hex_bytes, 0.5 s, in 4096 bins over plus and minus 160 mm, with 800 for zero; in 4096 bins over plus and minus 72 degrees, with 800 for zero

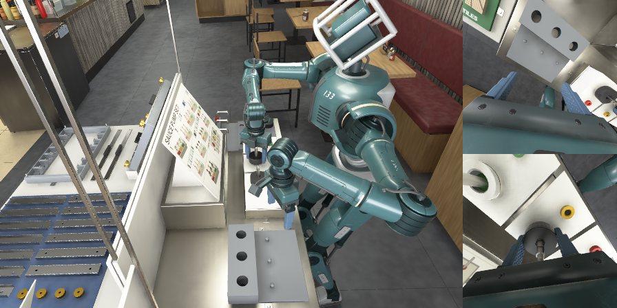R 56 757 951, 0 100 0, 87 0 -48, 58. L 98 662 581, 0 100 -1, -34 1 94, 90. Base. Camera 913, -4 61 79, 100 6 0

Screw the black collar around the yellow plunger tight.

8047FA8077FE7F8E879128008008008008008002E3800800800
